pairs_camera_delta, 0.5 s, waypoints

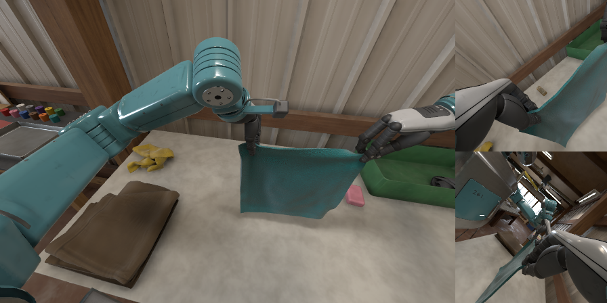R 293 9 374, -42 66 63, -91 -34 -25, 0, tips 13 39 125, 22 48 125, 5 44 124. L 62 -9 426, 15 80 58, -30 60 -74, 0, tips 15 -37 125, 22 -49 125, 4 -49 126. Base. Head 18 42. Camera 580, 0 -74 -67

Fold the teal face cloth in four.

R: position x=+0 y=+6 z=+5 thumb thumb_x=+3 thumb_y=+15 thumb_z=-6 index index_x=-2 index_y=-8 index_z=-3 middle middle_x=+0 middle_y=-1 middle_z=+0 | L: position x=+0 y=+6 z=+4 rotation rx=+0.7 ry=+0.2 rz=+0.2 grip=+1 thumb thumb_x=+1 thumb_y=-14 thumb_z=-5 index index_x=-1 index_y=+9 index_z=-4 middle middle_x=+0 middle_y=+5 middle_z=-3 | base forward=+0 left=+0 turn_left=+0.0 | head pan=-0.1 tilt=+0.0
